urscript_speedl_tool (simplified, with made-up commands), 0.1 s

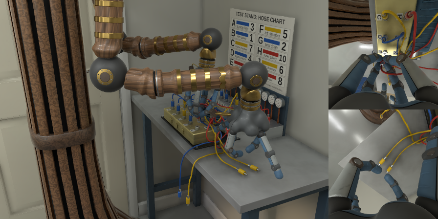R 247 563 982, 0 99 15, 86 -8 51, 17, tips 0 -18 162, 143 0 160, 0 18 163, -146 0 157. L 120 515 1225, -15 99 -6, 37 11 92, 8, tips 0 13 178, 14 -1 179, 0 -15 179, -13 0 179. Camera 1485, -1 38 93, 100 3 0

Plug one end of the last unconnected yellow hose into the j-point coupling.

right: speedl(in_tool([-0.050, -0.005, 0.063, 0.09, -0.30, -0.18]), a=5)
right: rq_move(233)
right: set_thumb([0.000, 0.000, 0.000])
right: set_index([0.000, 0.000, 0.000])
right: set_middle([0.000, 0.000, 0.000])
right: set_ring([0.000, 0.000, 0.000])
left: speedl(in_tool([0.000, 0.005, 0.028, 0.00, 0.00, 0.00]), a=5)
left: rq_move(255)
left: set_thumb([0.000, 0.010, 0.000])
left: set_index([0.010, 0.010, 0.010])
left: set_middle([0.000, -0.010, 0.010])
left: set_ring([-0.010, 0.000, 0.000])
